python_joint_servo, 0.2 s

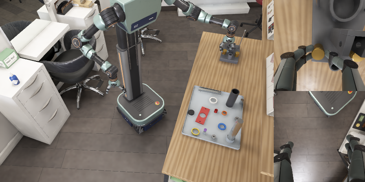R joints -49 31 119 22 -68 -34, 159 -338 816, 0 0 -100, 64 77 0, 126, tips 0 -75 146, 12 74 147, -12 74 147. L joints 21 43 58 -141 87 11, 468 587 916, -1 0 -100, 85 53 0, 25, tips 0 20 146, 12 -21 147, -12 -22 147. Torso joints 850. Base. Camera 1176 -820 2129, -53 36 -77, 61 79 -6
right.servo_j([-0.848, 0.549, 2.082, 0.380, -1.183, -0.594])
right.gripper.move(0.126)
right.move_thumb(0.000, -0.075, 0.146)
right.move_index(0.012, 0.074, 0.147)
right.move_middle(-0.012, 0.074, 0.147)
left.servo_j([0.366, 0.750, 1.020, -2.455, 1.521, 0.188])
left.gripper.move(0.025)
left.move_thumb(0.000, 0.020, 0.146)
left.move_index(0.012, -0.021, 0.147)
left.move_middle(-0.012, -0.022, 0.147)
torso.move(0.850)
base.move(0.000, 0.000, 0.000)

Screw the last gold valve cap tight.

left.servo_j([0.366, 0.749, 1.020, -2.457, 1.520, -0.326])
left.gripper.move(0.007)
left.move_thumb(0.000, 0.008, 0.141)
left.move_index(0.012, -0.009, 0.143)
left.move_middle(-0.012, -0.010, 0.143)
